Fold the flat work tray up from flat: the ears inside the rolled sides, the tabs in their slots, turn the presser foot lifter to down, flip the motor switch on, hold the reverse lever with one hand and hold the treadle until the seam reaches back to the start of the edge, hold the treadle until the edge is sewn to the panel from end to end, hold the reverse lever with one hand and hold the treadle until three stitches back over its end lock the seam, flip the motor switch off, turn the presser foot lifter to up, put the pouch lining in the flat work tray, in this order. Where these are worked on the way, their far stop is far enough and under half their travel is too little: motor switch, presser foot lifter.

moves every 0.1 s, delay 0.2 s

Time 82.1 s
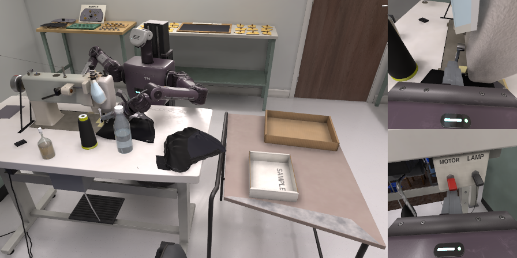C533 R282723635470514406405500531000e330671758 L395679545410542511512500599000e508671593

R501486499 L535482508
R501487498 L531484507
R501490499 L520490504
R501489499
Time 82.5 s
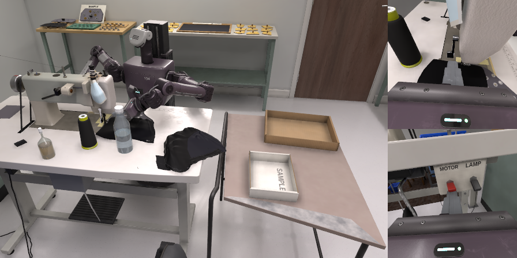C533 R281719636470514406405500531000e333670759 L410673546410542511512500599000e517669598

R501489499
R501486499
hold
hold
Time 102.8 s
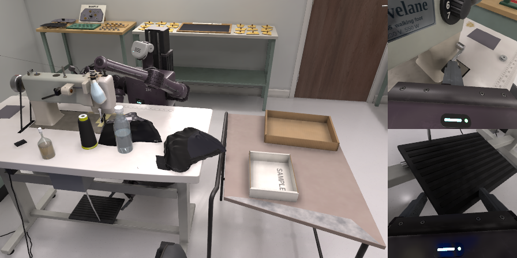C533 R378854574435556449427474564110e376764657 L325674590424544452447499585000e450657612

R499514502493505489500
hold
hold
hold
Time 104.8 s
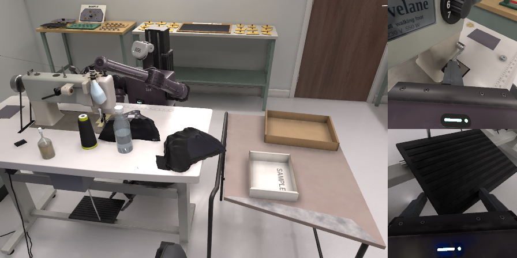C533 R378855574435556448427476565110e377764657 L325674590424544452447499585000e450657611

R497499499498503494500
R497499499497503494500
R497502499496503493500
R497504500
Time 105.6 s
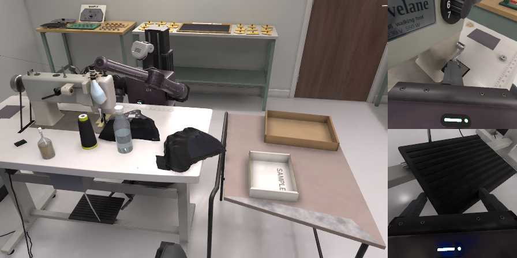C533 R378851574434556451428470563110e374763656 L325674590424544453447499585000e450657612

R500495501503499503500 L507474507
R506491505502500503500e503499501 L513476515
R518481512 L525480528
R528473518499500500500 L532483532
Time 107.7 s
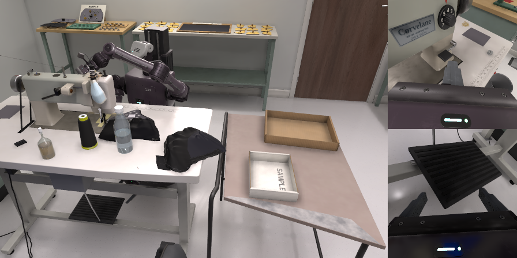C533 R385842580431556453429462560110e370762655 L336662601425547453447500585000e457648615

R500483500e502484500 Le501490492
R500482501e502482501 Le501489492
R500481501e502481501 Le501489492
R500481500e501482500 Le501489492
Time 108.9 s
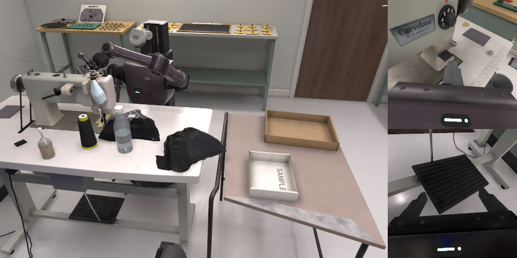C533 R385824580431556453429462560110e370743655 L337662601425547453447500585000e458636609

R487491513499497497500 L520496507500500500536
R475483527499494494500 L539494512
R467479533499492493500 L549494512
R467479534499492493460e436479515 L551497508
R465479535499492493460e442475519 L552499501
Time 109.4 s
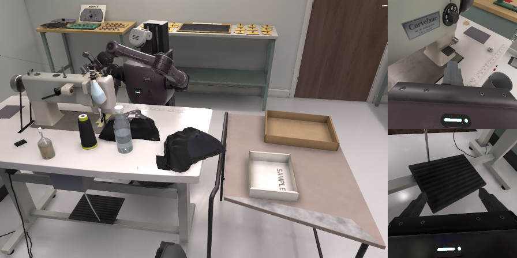C533 R380821586436558450425466556110e356741656 L345661603425547453447500585000e464635607

R465479534499492493460 L552500496
R463479532499492493500 L553501493
R462480530499492493500 L553502491
R460481529499492493460 L552502490
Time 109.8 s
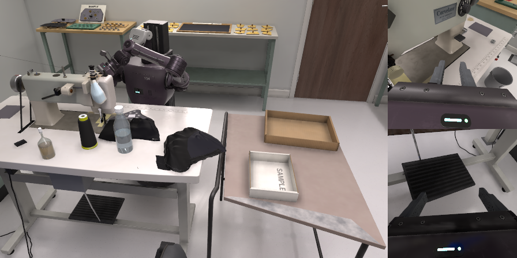C533 R365812600450564442415476546110e329730664 L367660604425546453447500585036e483637603

R459481528499492492460 L552502490e555520504
R459481526498492492460 L552502491500504501500
R459481524498492493460 L551501493499509502500
R458482523499492493460 L551501492499512503500
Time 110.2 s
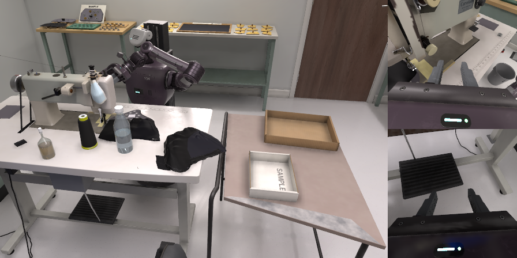C533 R348804613466568436407487536057e309714686 L390661600425547453447500585036e506645603

R456483523499492493472 L550501492499513503500
R455482524497495496500 L546502487499514503500
R454481524493499499500 L540504479499514504500
R454480522491501502500 L524508467500514504500
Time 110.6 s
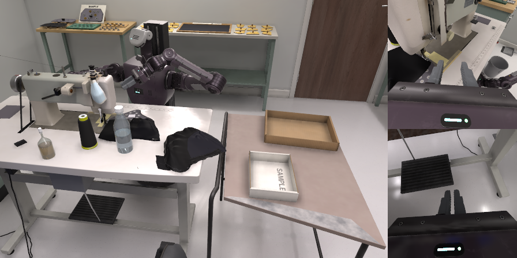C533 R327795624482570430403499523000e303690716 L414662596415542468464499593036e541670618

R454479522491501503500 L506510458500514504500
R456474520491501503500 L495512453499514504500
R459468519491501503500 L492513454499513504500e483502477
R465460518490501503500e516478528 L492512455499513504500e480499474
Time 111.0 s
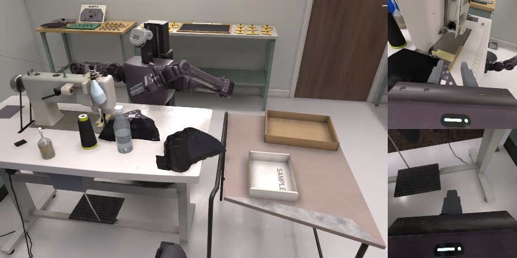C533 R309787633481561423403500524000e305682726 L422665583409537485483498598036e546676623

R471455515490502503500e519479529 L492512455498513504500
R478450512491502502500 L492512454498512504500
R483447509491501502500 L491512454499510503500
R488445507491501503500 L483514462500506502500
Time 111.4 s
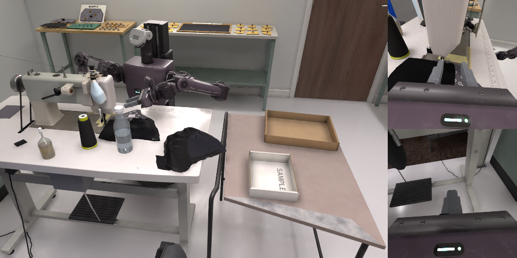C533 R293771641477549416403499526000e312672738 L419671563405532504504499600036e537677612

R491444505490501503500 L472515472
R492444504490501503500e526482520 L471513485
R493443503491501503500e527485518 L476508497
R493442502491501503500e526486516 L480505503
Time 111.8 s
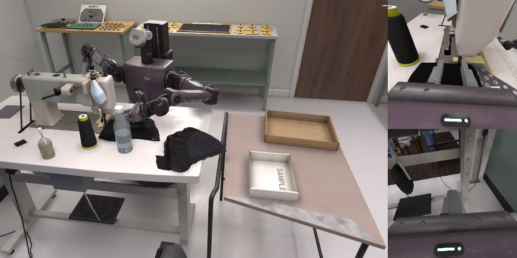C533 R287747644474536411404500528000e323661748 L410677546405529514515500599036e523675600

R494443499491501502500 L479505504
R494444494490501502500 L478507504
R494446489490501503500 L480506503
R495463481494501502500 L484504503
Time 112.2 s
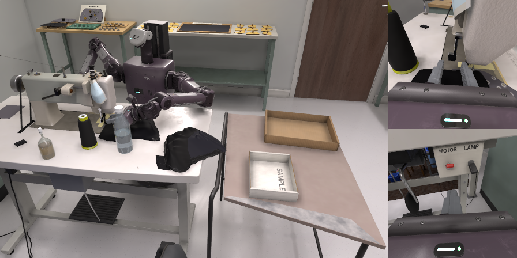C533 R284722645471523407404500529000e335654755 L400681546405529513514500599036e517676596

R496486474 L488503503
R498502480 L491503502
R500508492 L495501501
R501510500 L498499501
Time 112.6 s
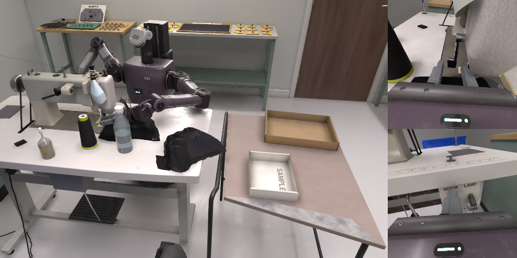C533 R281707636470514406405500531000e335655756 L392683547405529513514500599036e512677594

R501510501 L500499501500500500476
R500510501
R500511500500500500500
R501510500
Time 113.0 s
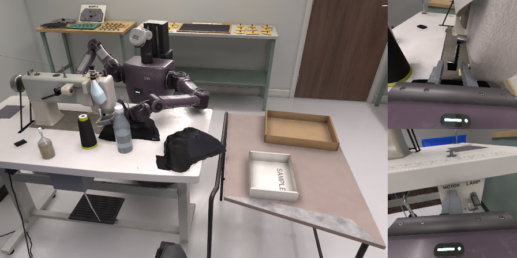C533 R281711634470514406405500531000e331657754 L390684547405529513514500599036e511678594

R501511500
R501510499
R501511500
R501512500
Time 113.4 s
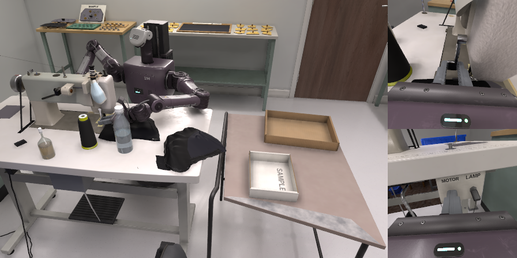C533 R281714635469512406405500531000e329658753 L391684547405529513513500599021e511678594

hold
hold
R502505506e506498503 L508498501499500498500
R503498515e517492510 L516496500499500496500
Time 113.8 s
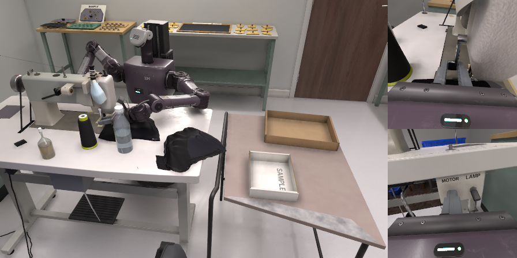C533 R281714635469510405405500531000e328659752 L391684547405529513513500599021e511678594

R508496531 L525492499499500494500
R514493540 L530486498499500494500
R511495528 L530479498499500495500
R505498510 L525474498499500495500
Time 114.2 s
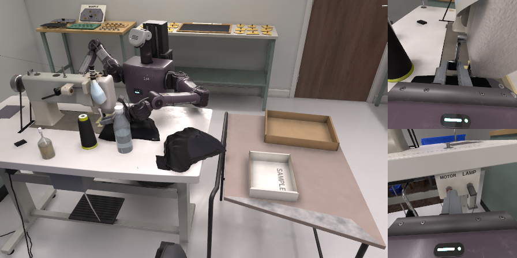C533 R282714641469513406405501531000e335656756 L394684546408536513514500599021e512674594

L518472499499500496500
L513472500499500498500
L509475501500500499500
L505479501
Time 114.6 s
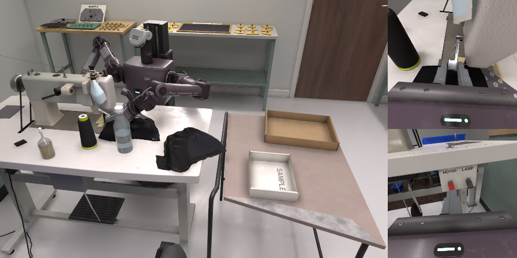C533 R285714648470514406405500531000e341652758 L403677545413547512514500599021e512664596

L503482502500499501500
L502483502500499501500
L501484502500500501500
L501481502499500501500
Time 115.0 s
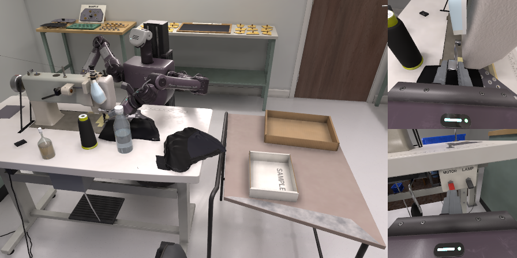C533 R285713648470514406405500531000e341652758 L405672545415552512514500599021e510658597

hold
L501481502
hold
hold
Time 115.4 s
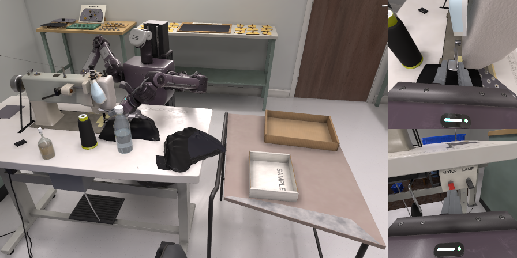C533 R285713648470514406405500531000e341652758 L405672545417554513514499599021e508656598

hold
hold
R500499503
hold
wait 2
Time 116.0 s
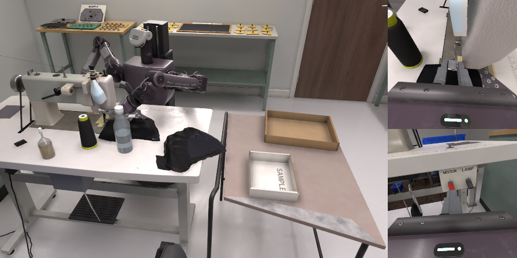C533 R285713648470514406405500531000e341652758 L405672545417555513514499599021e508656597

L500485502499500505511
L501488502499499506500
hold
L503488502
L515485500500500504500
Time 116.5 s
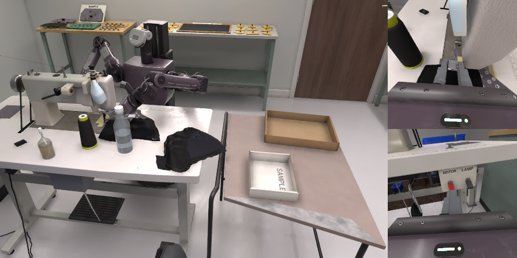C533 R285713648470514406405500531000e341652758 L405672545416553512514500599021e509657597

L526494500501500501500
L527502501501496494500
L520505509501494487514
L515505514500493483500
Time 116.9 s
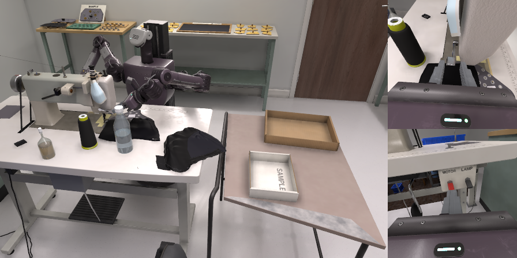C533 R285713649470514406405500531000e340652758 L413667545415552510513501599032e513657599

L515504514499492483500
L516504513499493483500e497475513
L516503512499493484500e495471516
L511501508499495490500e496481511
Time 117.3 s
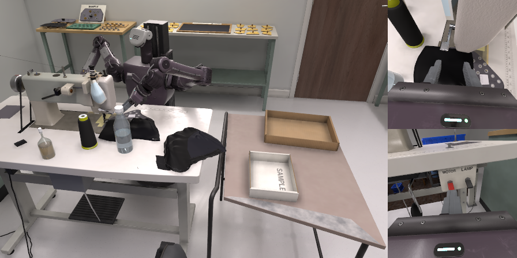C533 R285713648470514406405500531000e340653758 L420669550429570501502500600046e514650603

hold
hold
hold
hold
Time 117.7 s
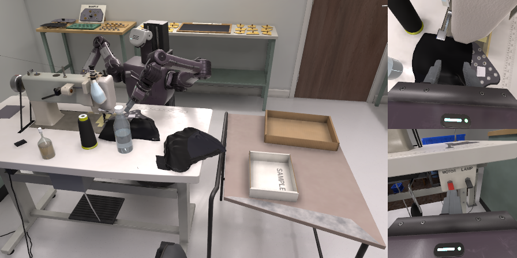C533 R285713648470514406405500531000e341653758 L423669552438579497496501600046e514642608

L501499501500500500500
L497508503500499500500
L490525506500497500500
L485537509500496500500
L484540510500495500500
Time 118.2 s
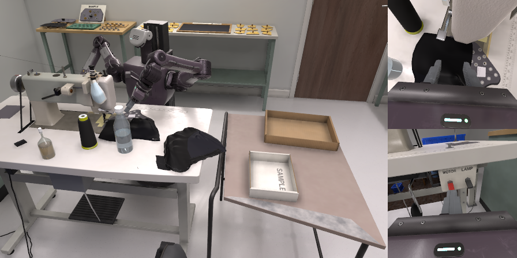C533 R285713648470514406405500531000e341653758 L422673553439579496495500600046e515645607

L488533508500496501500
L495521504500498501500
L501512501
L501508501
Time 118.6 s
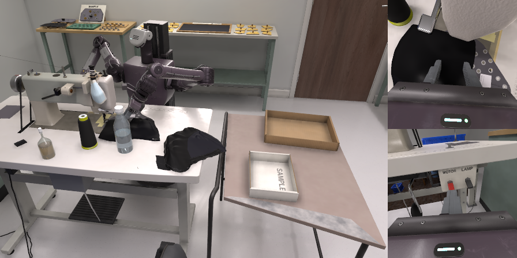C533 R285713648470514406405500531000e341653758 L416687556439579493489500599046e518651605

L501507501
L501506500
L501504500
hold
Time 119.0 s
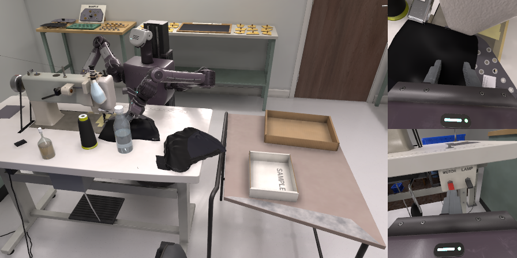C533 R285713648470514406405500531000e341653758 L416692557439579493489500599046e519654604

hold
L501503500
L501504500
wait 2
L501504500500500499490
L501504501500500499490
L501504501500500499490
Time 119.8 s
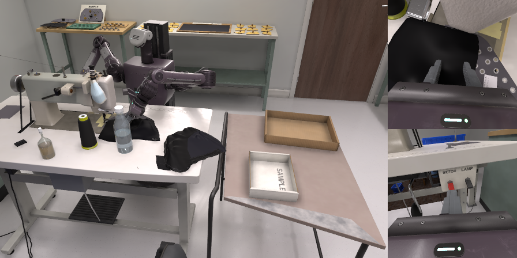C533 R285713648470514406405500531000e340653758 L416693556438578493489500599046e519654604

hold
hold
L502504500500500499490
L502504499500500499490
L501504499500500500490
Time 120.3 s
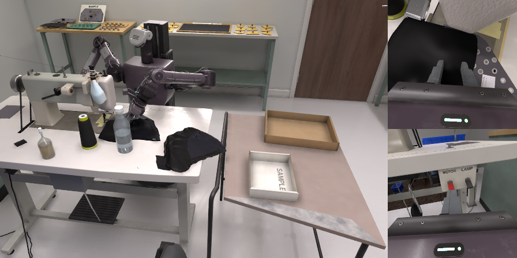C533 R285713649470514406405500531000e340653758 L416693557438578493489500599036e519654604

L501504500500500500490
L501504500501500499490
L501504500501499499490
L502504500500499499491
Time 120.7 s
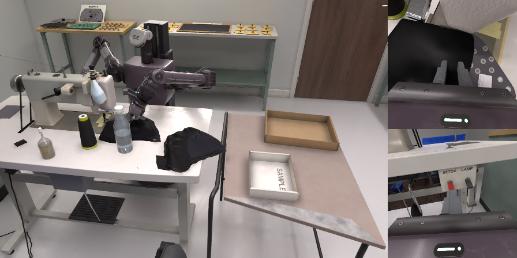C533 R285713649470514406405500531000e341653758 L416693557438578493489500599018e520654604

L502504501500500499494
hold
L501504500500500499495
hold
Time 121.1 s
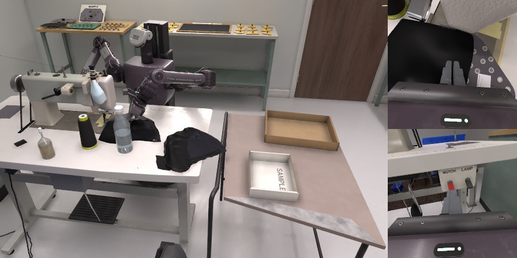C533 R285713648470514406405500531000e341653758 L416693556438578493489500599004e520654604

hold
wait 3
L501497500
L501492500501500499540
L501491501500500500540
